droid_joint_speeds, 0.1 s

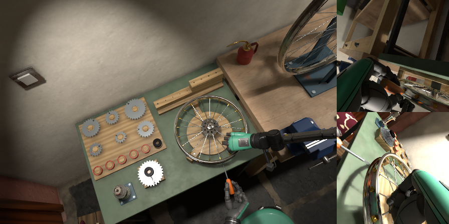R joints 97 41 -124 96 44 -9 27, 562 -78 88, 40 4 -92, 41 89 22, 0, tips 21 44 80, 17 48 125, 6 44 75, -10 40 66, -23 39 60. L joints 3 41 -47 111 -5 -2 -97, 426 20 58, 92 -34 20, 15 78 61, 11, tips 15 -32 124, 24 -59 126, 6 -57 125, -10 -43 56, -22 -42 50. Torso joints 331. Base. Camera 387 207 1181, 39 -13 -91, -54 -83 -11

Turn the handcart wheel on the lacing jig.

[0.20, 0.04, -0.31, -0.07, 0.15, 0.27, -0.06, 1.00, 0.000, 0.000, 0.000, 0.000, 0.000, 0.000, 0.000, 0.000, 0.000, 0.000, 0.000, 0.000, 0.000, 0.000, 0.000, 0.23, -0.07, -0.21, -0.65, 0.51, 1.45, 0.79, 1.00, 0.000, 0.000, 0.000, 0.000, 0.000, 0.000, 0.000, 0.000, 0.000, 0.000, 0.000, 0.000, 0.000, 0.000, 0.000, 0.000, 0.000, 0.000, 0.00]
